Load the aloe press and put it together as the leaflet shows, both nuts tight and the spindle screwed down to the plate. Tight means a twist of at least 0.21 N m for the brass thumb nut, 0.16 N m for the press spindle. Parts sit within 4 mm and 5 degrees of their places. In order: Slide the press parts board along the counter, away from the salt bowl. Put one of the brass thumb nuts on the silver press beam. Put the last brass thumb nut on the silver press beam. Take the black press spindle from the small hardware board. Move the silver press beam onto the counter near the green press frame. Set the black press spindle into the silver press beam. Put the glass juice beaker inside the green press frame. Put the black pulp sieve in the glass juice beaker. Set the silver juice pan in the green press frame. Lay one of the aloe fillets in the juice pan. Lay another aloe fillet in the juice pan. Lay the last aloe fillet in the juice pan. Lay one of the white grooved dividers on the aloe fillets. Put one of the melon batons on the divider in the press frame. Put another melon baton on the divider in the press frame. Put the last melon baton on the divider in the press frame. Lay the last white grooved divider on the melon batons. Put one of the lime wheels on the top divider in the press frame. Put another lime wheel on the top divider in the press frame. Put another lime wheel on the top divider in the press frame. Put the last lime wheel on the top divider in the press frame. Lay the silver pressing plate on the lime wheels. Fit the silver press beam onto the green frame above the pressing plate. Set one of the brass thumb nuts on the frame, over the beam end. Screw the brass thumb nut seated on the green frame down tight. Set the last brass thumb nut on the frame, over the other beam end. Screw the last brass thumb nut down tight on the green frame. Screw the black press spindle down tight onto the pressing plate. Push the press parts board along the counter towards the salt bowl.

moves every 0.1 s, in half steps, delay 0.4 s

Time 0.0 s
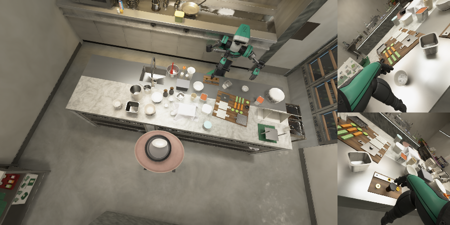C568 R728926620500600499455500411096t515488623i521606624m504606625r487607622l472604602e683914697 L833923578500600500545500589096t515512623i521394624m504394625r487393622l472396602e892934636

hold
R501496502 L501494502
R501486502e500480506 L501486502e501486502
R501472502e501460510 L501472502e502472506
R501458502498500501500e503444516 L501460502498500501500e502458508
R501452504e505440515 L501452504e500452506
R501442502e506434513 L501444502e497448503
R500438500e508432510 L500438500e494444500
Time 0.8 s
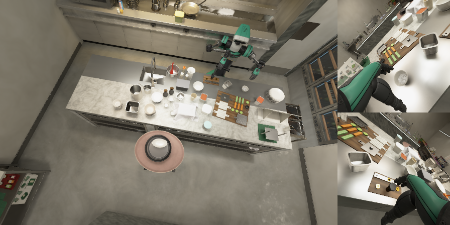C568 R728924620500600500455500411096t515488623i521606624m504606625r487607622l472604602e683913698 L833921578500600500545500589096t515512623i521394624m504394625r487393622l472396602e892933636

R500444500e506436511 L497444499e496446499
R500458500e503450510 L499456498e499454504
R498458501e503452510 L500458500e499456504
R499456498e504450507 L500456500e499454504
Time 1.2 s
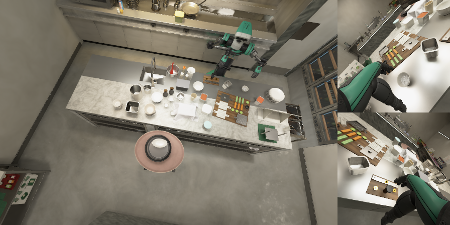C568 R728915621500600499455499411096t515488623i521606624m504606625r487607622l472604602e684901700 L834912578499600499545501589096t515512623i521394624m504394625r487393622l472396602e892923637

R500456500e504448507 L500456500e499454503
R500462500e504454507 L500460500e499458503
R498462501e502456506 L500462500e499460503
R497460499e504456505 L500460500e499458503
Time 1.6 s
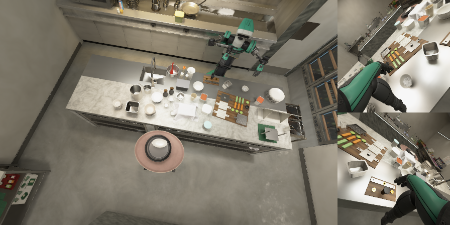C568 R728903620500600499455499410096t515488623i521606624m504606625r487607622l472604602e685890702 L834901578499600499545501589096t515512623i521394624m504394625r487393622l472396602e891913638

R500462500e502456506 L498462501e499458503
R500462500e503454503 L498460501e499458503
R500460500e501454504 L500460500e499456503
R500454500e503450503 L500454500e498452501
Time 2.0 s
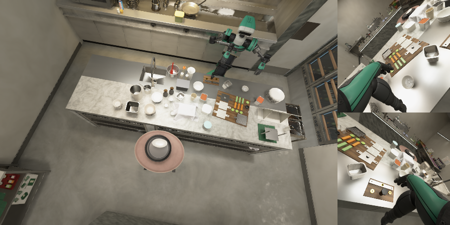C568 R728895620500600499455499411096t515488623i521606624m504606625r487607622l472604602e686880703 L834893578499600499545501589096t515512623i521394624m504394625r487393622l472396602e891905638

R500458500e501452504 L499458498e499456503
R500462500e501452504 L500462500502500499500e501456502
R500466500502500499500e499456504 L500468500e501460504
R500474500e499464503 L500476500e504468505
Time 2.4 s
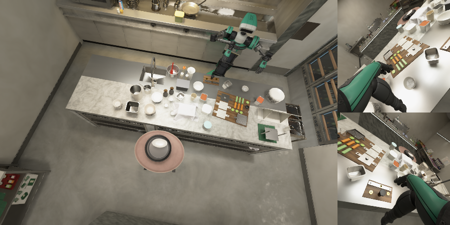C568 R728887620500600499455499411096t515488623i521606624m504606625r487607622l472604602e687871704 L834884578499600499545501589096t515512623i521394624m504394625r487393622l472396602e891896638

R500486500e499480503 L500486500
L500496500
hold
R500498500
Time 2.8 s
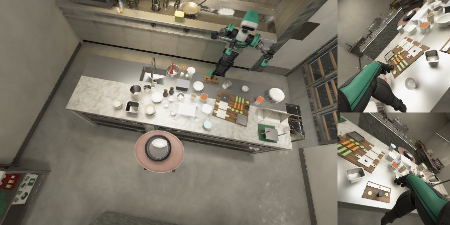C568 R728880620500600500455500410096t515488623i521606624m504606625r487607622l472604602e687861705 L834877578500600500545500589096t515512623i521394624m504394625r487393622l472396602e891888639

hold
hold
hold
R504500499499500496500
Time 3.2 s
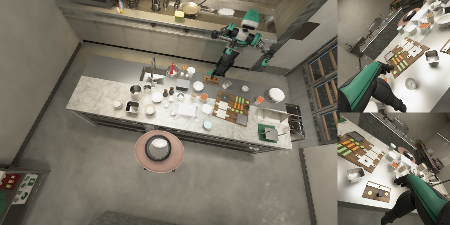C568 R728879620500600500455500410096t515488623i521606624m504606625r487607622l472604602e687859705 L833876578500600500545500590096t515512623i521394624m504394625r487393622l472396602e891886639

R511506494499502490500
R520516491500504481500
R529524486501506472500e501516496
R539530483502510461500e501518496
R551534481503514453500e502526493
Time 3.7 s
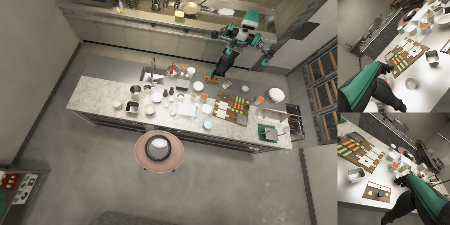C568 R728879620502600499455500410096t515488623i521606624m504606625r487607622l472604602e687859705 L833876578500600500545500590096t515512623i521394624m504394625r487393622l472396602e891886639

R560538478504518442500e502534493
R568538476507524432500e506540487
R573534472512528422500e507544489
R577528473518534414500e508550491
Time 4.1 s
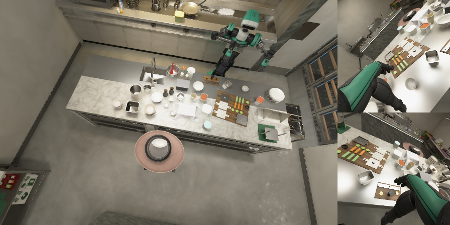C568 R736884617523597500452511413096t515488623i521606624m504606625r487607622l472604602e687862704 L833876578500600500545500589096t515512623i521394624m504394625r487393622l472396602e891886639

R577516473525540403500e507552496
R576498475533544396500e506554500
R569474479539544393500e503542503
R557450488540540396500e499532509
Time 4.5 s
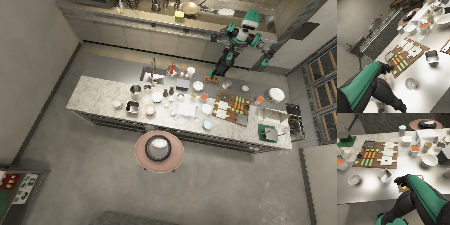C568 R751891612566575499451541423096t515488623i521606624m504606625r487607622l472604602e688870702 L833876578500600500545500590096t515512623i521394624m504394625r487393622l472396602e891886639

R542430495543534400500e494522515
R527416500545530401500e491516518
R512410498549528400500e489508518
R494414494556526400500e488508521
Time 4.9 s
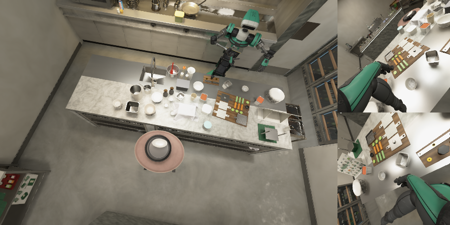C568 R766889607596525487472580446096t515488623i521606624m504606625r487607622l472604602e690879701 L833876578500600500545500590096t515512623i521394624m504394625r487393622l472396602e891886639

R477420487561526398500e490510520
R462432479568524398500e490510520
R450448474573524396500e490510520
R440470471580522396500e490510520
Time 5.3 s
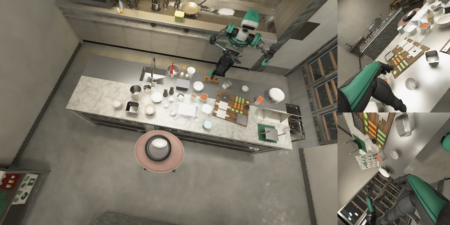C568 R772871605587467464526594476096t515488623i521606624m504606625r487607622l472604602e688883704 L833876578500600500545500589096t515512623i521394624m504394625r487393622l472396602e891886639

R434492471583520395500e490510522
R432514472584518397500e490510522
R435536475587518398500
R444558483589518399500
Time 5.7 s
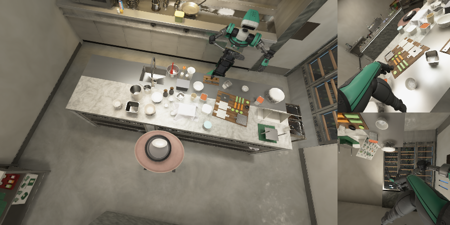C568 R762856599537446425586551506096t515488623i521606624m504606625r487607622l472604602e686884708 L833876578500600500545500590096t515512623i521394624m504394625r487393622l472396602e891885639

R453572492590518403500
R461584504591518405500e490502522
R466594518594522408500e490500522
R466594532593530419500e487492525
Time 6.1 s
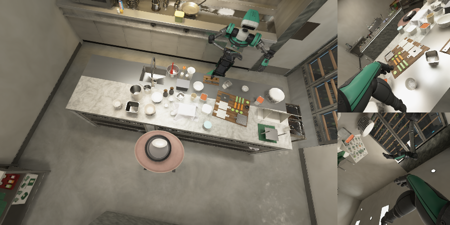C568 R747862592499489401597477502096t515488623i521606624m504606625r487607622l472604602e684885712 L833876578500600500545500589096t515512623i521394624m504394625r487393622l472396602e891886639

R457584543586536436500e487480523
R449564550576542454500e485470524
R442546553566546470500e484462522
R440534555556548479500e487462519
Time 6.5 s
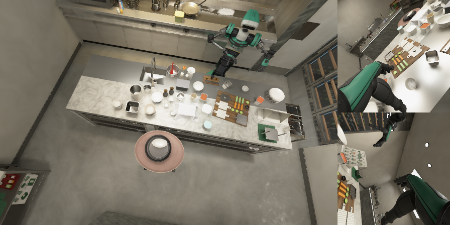C568 R740879593498545411568435466096t515488623i521606624m504606625r487607622l472604602e682886716 L833876578500600500545500589096t515512623i521394624m504394625r487393622l472396602e891886639

R440528560549548484500e488464521
R442520561542548486500e490468522
R447518562537546490500e492474520
R452510560533544491500e494474515
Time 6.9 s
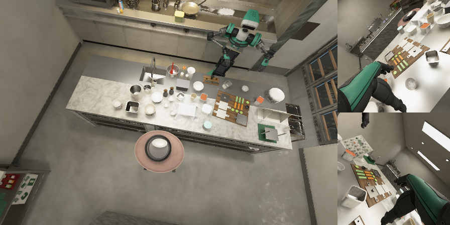C568 R729896605502587451524452416096t515488623i521606624m504606625r487607622l472604602e679881721 L833876578500600500545500590096t515512623i521394624m504394625r487393622l472396602e891885639

R455510557530540494500e494480515
R461504553526536496500e495482516
R467500547520532498500e496484514
R475498540516528499500e498484507
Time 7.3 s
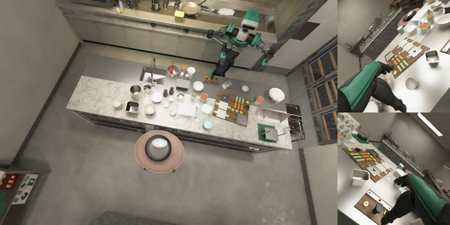C568 R717901619500597477490477403096t515488623i521606624m504606625r487607622l472604602e677875726 L833875578500600500545500590096t515512623i521394624m504394625r487393622l472396602e891885639

R480502534515522499500e497490509
R483500526510516499500
R489496516506512500500
R494500508
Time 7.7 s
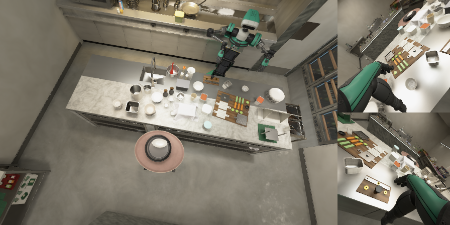C568 R711902629500600492468492406096t515488623i521606624m504606625r487607622l472604602e676871729 L833875578500600500545500589096t515512623i521394624m504394625r487393622l472396602e891885639

R499500503
hold
hold
L485508507
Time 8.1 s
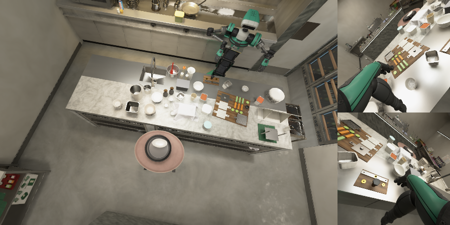C568 R707902635500600499455500411096t515488623i521606624m504606625r487607622l472604602e676869731 L833876578500600500545500589096t515512623i521394624m504394625r487393622l472396602e891885639

L466516513
L444528521
L426536526
L416544532
L409546536
L407546537
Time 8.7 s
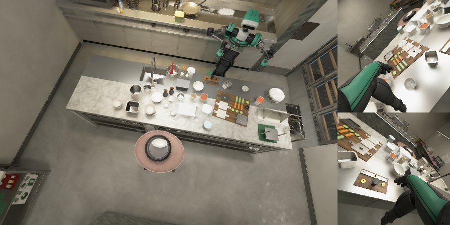C568 R707902635500600500455500411096t515488623i521606624m504606625r487607622l472604602e676869731 L832877579500600500545500590096t515512623i521394624m504394625r487393622l472396602e890886639

L405548537498502501500
L407548537
L409548536
L416544532
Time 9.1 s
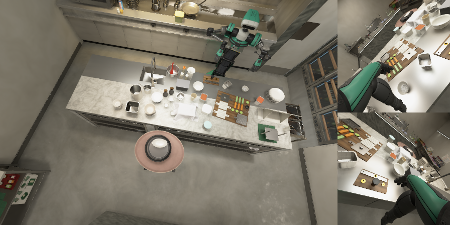C568 R707902635500600500455500411096t515488623i521606624m504606625r487607622l472604602e676869731 L817885584500600500545500590096t515512623i521394624m504394625r487393622l472396602e884891636

L425538529
L442528523
L461520517
L482510508
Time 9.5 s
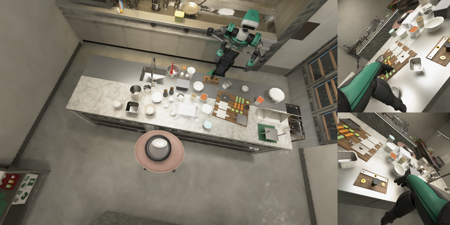C568 R707902635500600500455500411096t515488623i521606624m504606625r487607622l472604602e676869731 L796895592500600499545500589096t515512623i521394624m504394625r487393622l472396602e874897633

hold
L500500500
hold
hold
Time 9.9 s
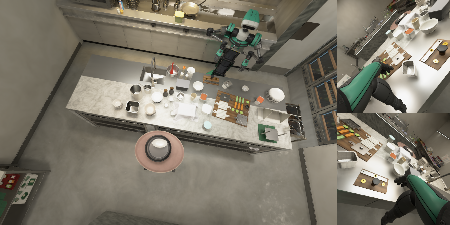C568 R707902635500600500455500411096t515488623i521606624m504606625r487607622l472604602e676869731 L784902596500600499545500589096t515512623i521394624m504394625r487393622l472396602e865900632

E508501
E530504
E564508
E599512
E625515
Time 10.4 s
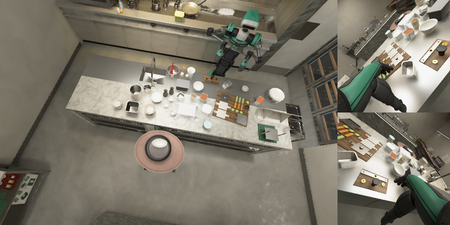C568 R707902635500600500455500411096t515488623i521606624m504606625r487607622l472604602e676869731 L783902597500600499545501589096t515512623i521394624m504394625r487393622l472396602e864900632

E636516
E629516
E606513
E570509
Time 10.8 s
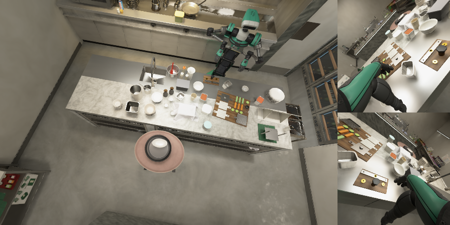C568 R707902635500600500455500411096t515488623i521606624m504606625r487607622l472604602e676869731 L783902597500600499545501589096t515512623i521394624m504394625r487393622l472396602e864900632

hold
hold
hold
hold
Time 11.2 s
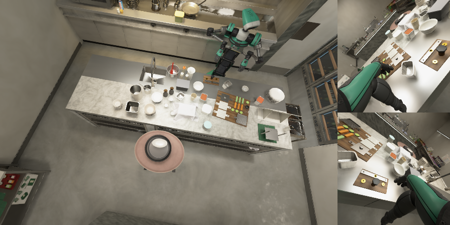C568 R707902635500600500455500411096t515488623i521606624m504606625r487607622l472604602e676869731 L783902597500600499545501589096t515512623i521394624m504394625r487393622l472396602e865900632

hold
hold
hold
E488502
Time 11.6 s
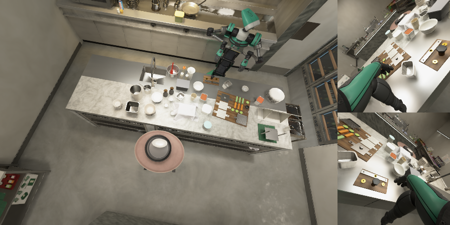C568 R707902635500600500455500411096t515488623i521606624m504606625r487607622l472604602e676869731 L783902597500600499545501589096t515512623i521394624m504394625r487393622l472396602e865900632

E463505
E429510
E394514
E367518
E351520
E349521
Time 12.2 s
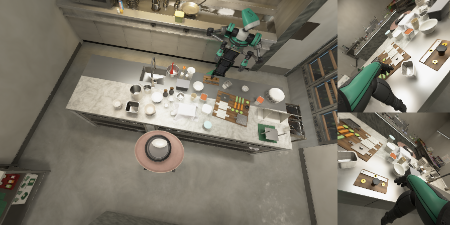C568 R707902635500600500455500411096t515488623i521606624m504606625r487607622l472604602e676869731 L783902597500600499545501589096t515512623i521394624m504394625r487393622l472396602e865900632

E361519
E385516
E420511
hold
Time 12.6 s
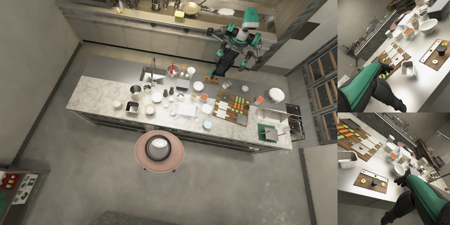C568 R707902635500600500455500411096t515488623i521606624m504606625r487607622l472604602e676869731 L783902597500600499545501589096t515512623i521394624m504394625r487393622l472396602e865900632

hold
hold
hold
hold
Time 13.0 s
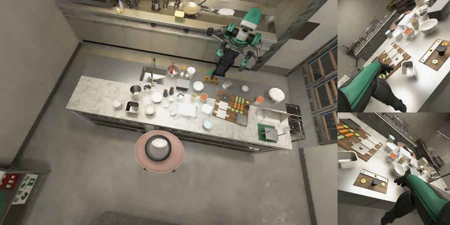C568 R707902635500600500455500411096t515488623i521606624m504606625r487607622l472604602e676869731 L783902597500600499545501589096t515512623i521394624m504394625r487393622l472396602e865900632

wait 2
Lt505497501i500497499m500499500
Lt534476501i501487494m500492499r500497499
Lt556446489i503478488m500478495r499488496l498496497
Lt551421468i505469477m500465486r497476488l494493495
Lt513414454i504476480m500469484r496473484l491487489
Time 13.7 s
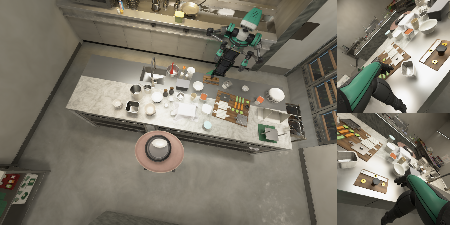C568 R707902635500600500455500411096t515488623i521606624m504606625r487607622l472604602e676869731 L783902597500600499545501589096t515512623i521394624m504394625r487393622l472396602e865900632

Lt484437463m500482487r497482487l491485486
Lt477467481m501490491r498490492l494489489
Lt489492496i499500500m500496496r499496496l497495494
Lt497505505i494521516m500518512r500507505l499498498
